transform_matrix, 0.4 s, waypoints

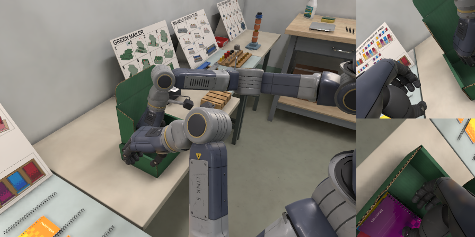R 597 13 854, 14 -38 -91, 2 92 -39, 44, tips 15 14 124, 21 76 124, 4 71 125, -13 76 121, -28 73 110. L 501 190 964, 24 2 -97, -97 -8 -24, 27, tips 16 -26 124, 21 -68 125, 4 -68 125, -12 -70 121, -27 -72 110. Base. Camera 211 515 1402, 42 -69 -59, -86 -52 0
right matrix: -0.990 0.023 0.138 0.597 -0.032 0.922 -0.385 0.013 -0.136 -0.385 -0.913 0.854; gripper: 0.044; thumb: 0.015 0.014 0.124; index: 0.021 0.076 0.124; middle: 0.004 0.071 0.125; ring: -0.013 0.076 0.121; little: -0.028 0.073 0.110
left matrix: 0.080 -0.967 0.241 0.501 -0.997 -0.078 0.019 0.190 0.000 -0.242 -0.970 0.964; gripper: 0.027; thumb: 0.016 -0.026 0.124; index: 0.021 -0.068 0.125; middle: 0.004 -0.068 0.125; ring: -0.012 -0.070 0.121; little: -0.027 -0.072 0.110
base: 0.000 0.000 0.000

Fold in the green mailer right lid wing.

right matrix: -0.992 0.068 0.103 0.593 0.048 0.983 -0.179 0.018 -0.113 -0.173 -0.978 0.866; gripper: 0.046; thumb: 0.015 0.016 0.124; index: 0.021 0.078 0.125; middle: 0.004 0.078 0.126; ring: -0.013 0.079 0.121; little: -0.027 0.079 0.109
left matrix: 0.080 -0.967 0.241 0.501 -0.997 -0.078 0.020 0.190 0.000 -0.242 -0.970 0.964; gripper: 0.030; thumb: 0.015 -0.024 0.125; index: 0.021 -0.069 0.126; middle: 0.004 -0.069 0.125
